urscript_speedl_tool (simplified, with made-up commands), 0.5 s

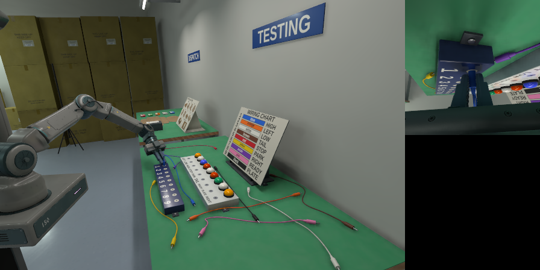R -244 462 1108, 49 65 -58, 76 0 64, 10. Base. Camera 514, -2 28 96, 100 6 0

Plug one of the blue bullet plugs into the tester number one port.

speedl(in_tool([0.000, 0.001, 0.000, 0.00, -0.01, 0.00]), a=5)
rq_move(189)
set_base([0.000, 0.000, 0.000])
